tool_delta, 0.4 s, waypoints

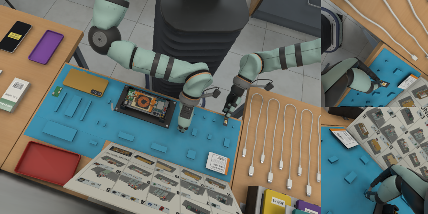R 130 695 203, 0 100 0, -32 0 -95, 6, tips 12 26 104, 13 53 105, 5 38 52. L 293 684 238, -45 6 -89, 5 -99 -9, 0, tips 14 -35 104, 14 -44 105, 5 -38 52. Base. Camera 724, 7 93 36, 100 -8 0

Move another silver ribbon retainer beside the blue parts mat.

R498501500500500500494t501508498i501492498m500500500 L500500500500500500500t501492497i502511495m500500500 B500500500
